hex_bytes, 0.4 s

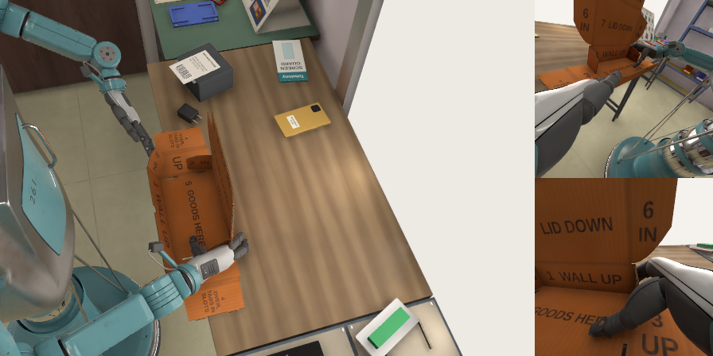R -43 1070 499, 1 67 75, 98 -15 13, 92, tips 29 -8 123, 21 100 126, 4 97 125. L -314 1039 729, -36 53 -77, -93 -17 32, 29, tips 55 -104 74, 26 -143 98, 4 -153 102. Base. Camera 1883, 5 84 53, 100 -6 0

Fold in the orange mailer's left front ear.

80080080080080080032480080080080080080080080080098164C755749A5C614B0980080080080C7F37F3800800800800800800
